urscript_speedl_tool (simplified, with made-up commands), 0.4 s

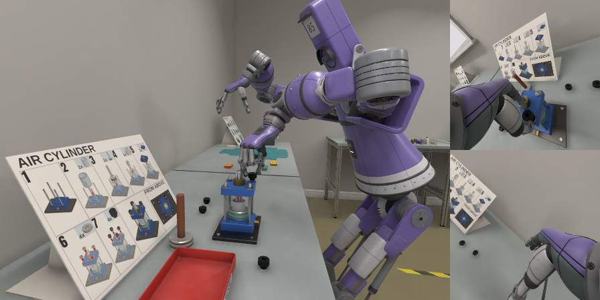R 36 12 1105, 0 100 0, -100 0 2, 96, tips 15 -12 123, 21 106 124, 4 106 125, -13 107 122. L 81 184 766, 0 100 1, 87 0 49, 16, tips 15 -25 124, 15 -69 125, 7 -44 74, -10 -40 66. Base. Camera 350, 0 16 99, 100 0 0

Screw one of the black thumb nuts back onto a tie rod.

right: speedl(in_tool([0.000, 0.000, 0.000, 0.00, 0.00, 0.00]), a=5)
right: rq_move(0)
right: set_thumb([0.000, 0.000, 0.000])
right: set_index([0.000, 0.000, 0.000])
right: set_middle([0.000, 0.000, 0.000])
right: set_ring([0.000, 0.000, 0.000])
left: speedl(in_tool([0.001, 0.000, 0.014, -0.01, 0.01, -1.79]), a=5)
left: rq_move(211)
left: set_thumb([0.000, 0.000, 0.000])
left: set_index([0.000, 0.000, 0.000])
left: set_middle([0.000, 0.000, 0.000])
left: set_ring([0.000, 0.000, 0.000])
set_base([0.000, 0.000, 0.000])
